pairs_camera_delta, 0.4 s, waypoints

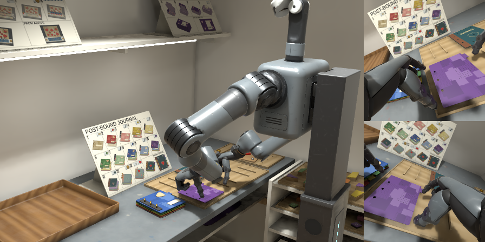R 152 244 1894, -22 97 8, -69 -21 69, 45, tips 17 4 124, 27 88 125, 6 44 75, -13 40 67. L 32 280 1770, 12 88 46, 84 16 -52, 63, tips 17 7 124, 28 -100 125, 6 -44 75, -13 -40 66. Base. Camera 806, 3 -96 -27

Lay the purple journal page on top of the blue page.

R: position x=-8 y=+38 z=+13 rotation rx=-0.3 ry=-0.2 rz=-0.6 grip=-1 thumb thumb_x=+0 thumb_y=+0 thumb_z=+0 index index_x=+0 index_y=+0 index_z=+0 middle middle_x=+0 middle_y=+1 middle_z=+0 ring ring_x=+0 ring_y=-1 ring_z=-1 | L: position x=-3 y=+31 z=+20 rotation rx=-0.2 ry=+0.7 rz=-0.3 grip=-1 thumb thumb_x=+0 thumb_y=+0 thumb_z=+0 index index_x=+0 index_y=-2 index_z=-1 middle middle_x=+0 middle_y=+0 middle_z=+0 ring ring_x=+0 ring_y=+0 ring_z=-1
